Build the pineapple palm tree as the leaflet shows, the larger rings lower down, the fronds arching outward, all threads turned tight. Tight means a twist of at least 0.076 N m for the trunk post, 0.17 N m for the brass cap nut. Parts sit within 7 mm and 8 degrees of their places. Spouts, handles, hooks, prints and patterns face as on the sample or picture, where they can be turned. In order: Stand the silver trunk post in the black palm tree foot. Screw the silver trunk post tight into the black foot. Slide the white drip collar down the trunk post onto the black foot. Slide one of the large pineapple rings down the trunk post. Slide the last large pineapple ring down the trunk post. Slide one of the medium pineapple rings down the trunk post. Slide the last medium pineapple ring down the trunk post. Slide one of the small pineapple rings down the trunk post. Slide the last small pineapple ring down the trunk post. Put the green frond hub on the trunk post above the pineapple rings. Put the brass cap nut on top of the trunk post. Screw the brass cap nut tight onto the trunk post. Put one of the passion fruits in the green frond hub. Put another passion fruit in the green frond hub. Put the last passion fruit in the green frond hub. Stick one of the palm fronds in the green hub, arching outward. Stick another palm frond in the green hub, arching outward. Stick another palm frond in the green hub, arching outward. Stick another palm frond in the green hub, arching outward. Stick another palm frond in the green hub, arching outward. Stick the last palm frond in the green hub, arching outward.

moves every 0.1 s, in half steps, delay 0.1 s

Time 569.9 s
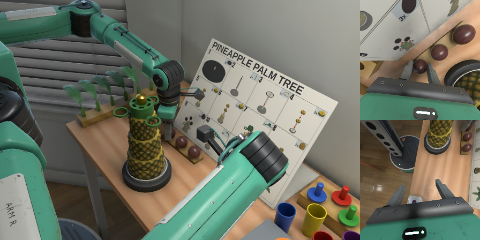C538 R509647364456585529556500583083e466607282 L494682456500600500482500402038e424609517

L482460503e496472510
L461456505
L445446502
L434434490
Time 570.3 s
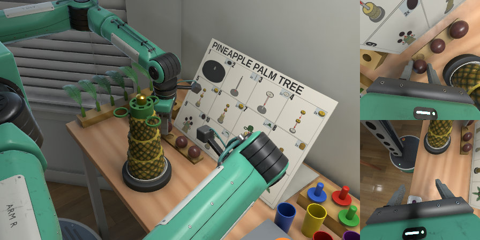C538 R509648364456585529556500583083e467608282 L490675457500600500482500402038e422603520

L436424479
L441420470e488452511
L449418464e494450500
L456416459e502448486
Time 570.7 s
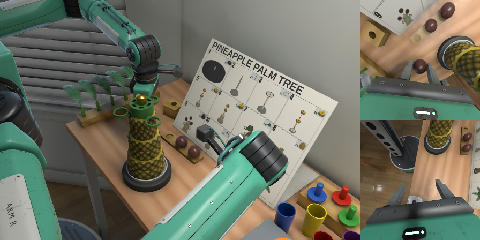C538 R509647364456585529556500583083e466608282 L477659453500600500482500402038e418594525

L461416453
L468416448500498500500
L474416445
L475418441
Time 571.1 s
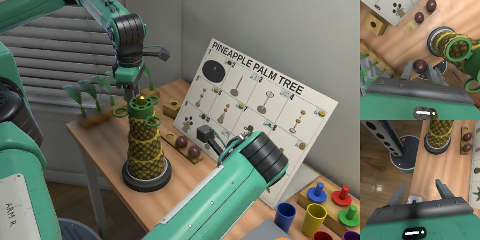C538 R509647364456585529556500583083e467608282 L469641443500600500483500401038e418583522

L479424436e517454451
L483428432e516452445
L487442430
L496464432
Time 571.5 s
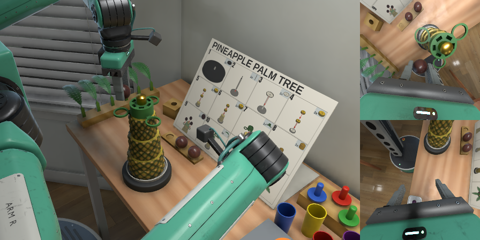C538 R509647364456585529556500583083e467607282 L465625429500600501483501401038e421573512

L502488446499498502500
L502508467
L499514486
hold
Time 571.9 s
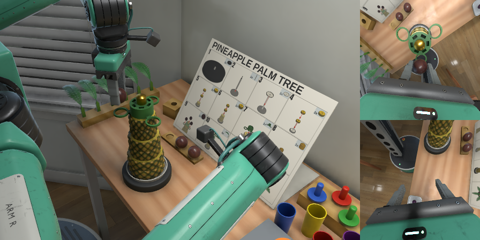C538 R509648364456585529556500583083e467607283 L465621417499600500484500401038e425571502

hold
hold
hold
L500508500
